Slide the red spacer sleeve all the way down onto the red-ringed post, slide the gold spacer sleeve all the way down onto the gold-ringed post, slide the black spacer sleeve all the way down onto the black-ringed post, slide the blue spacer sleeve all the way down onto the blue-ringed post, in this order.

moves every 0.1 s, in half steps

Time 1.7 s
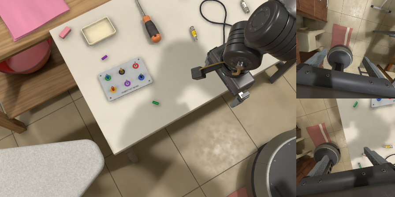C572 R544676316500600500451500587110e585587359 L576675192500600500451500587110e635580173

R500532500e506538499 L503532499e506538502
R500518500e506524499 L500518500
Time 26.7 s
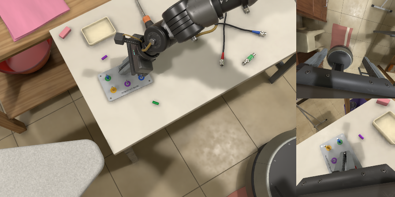C572 R475703339443582491484500599007e570622360 L576679192500600500451500587110e636585173

hold
hold
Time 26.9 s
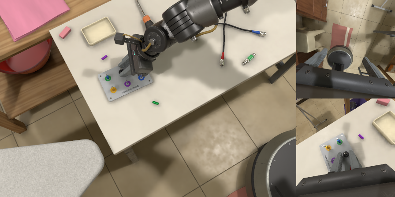C572 R475704339443582491484500599022e570622360 L576679192500600500451500587110e636585173

hold
R501492498
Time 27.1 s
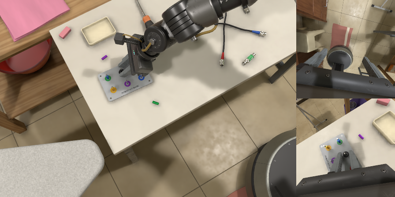C572 R475703339443582491484500599022e570622360 L576679192500600500451500587110e636585173

R501480498
R501466498
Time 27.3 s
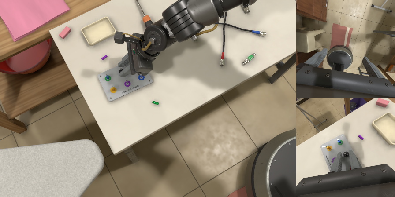C572 R475701339443582491484500599022e571621361 L576679192500600500451500587110e636585173

R500456500
R495458497
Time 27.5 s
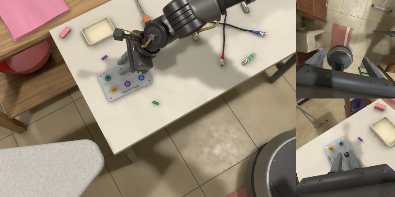C572 R475697339443582491484500599022e572619361 L576679192500600500451500587110e636585173

R484470492
R468484484
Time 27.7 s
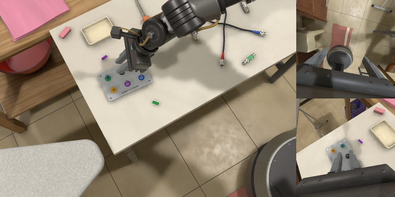C572 R473694338443582491484500599022e571618360 L576679192500600500451500587110e636585173

R452494478
R452500478
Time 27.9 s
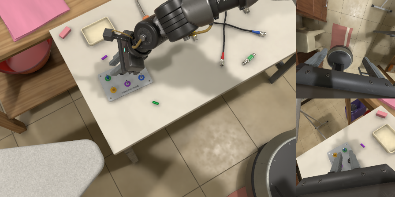C572 R468694336443582491484500599022e568617355 L576679192500600500451500587110e636585173

R464502481
R481504490500500500500
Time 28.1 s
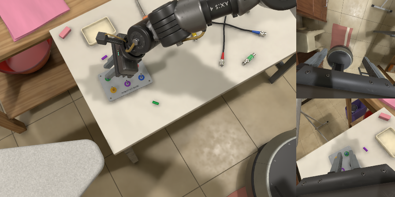C572 R465694334443582491484500599022e565618350 L576679192500600500451500587110e636585173

R491506496
hold
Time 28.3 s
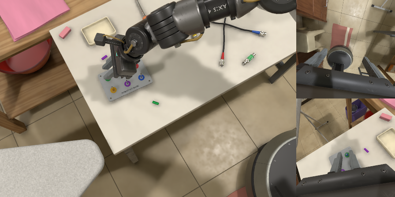C572 R464695334443582491484500599022e564619349 L576679192500600500451500587110e636585173

R500504500
hold
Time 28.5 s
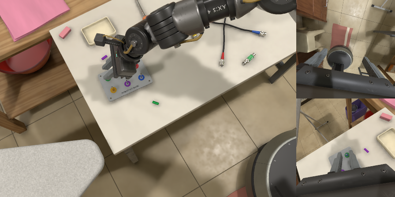C572 R464695334443582491484500599022e564619349 L576679192500600500451500587110e636585173

hold
hold
R502512501
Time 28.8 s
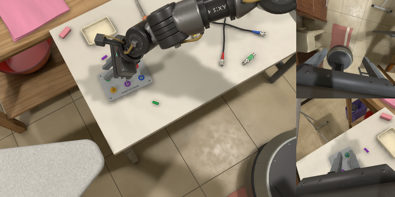C572 R464695334443582491484500599022e564619349 L576679192500600500451500587110e636585173

R502526501
R502534501
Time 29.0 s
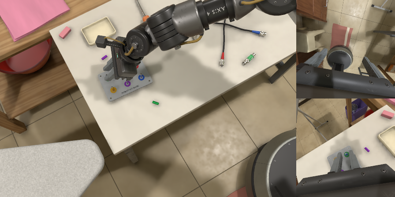C572 R464699334443582491484500599022e563620349 L576679192500600500451500587110e636585173

R500532500
R501524498
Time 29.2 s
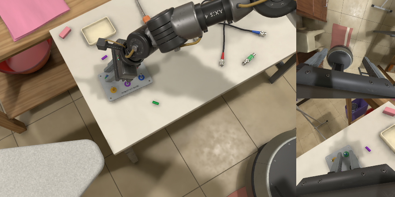C572 R464702334443582491484500599022e563622349 L576679192500600500451500587110e636585173

R501514498
hold
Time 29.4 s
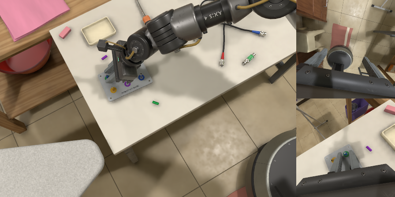C572 R464703334443582491484500599022e562623349 L576679192500600500451500587110e636585173

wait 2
R500500500500500500478
hold
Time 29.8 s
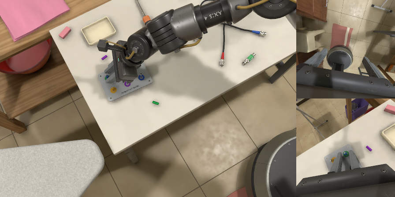C572 R464703334443582491484500599022e562623349 L576679192500600500451500587110e636585173

hold
hold
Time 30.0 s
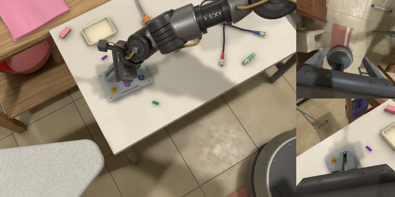C572 R464703334443582491484500599008e562623349 L576679192500600500451500587110e636585173

hold
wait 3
R500490500
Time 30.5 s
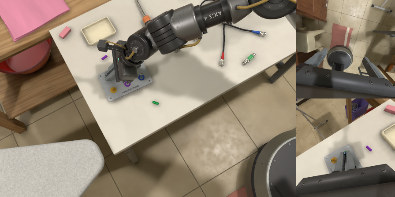C572 R464703334443582491484500599007e562623349 L576679192500600500451500587110e636585173

R500480500
R501468498
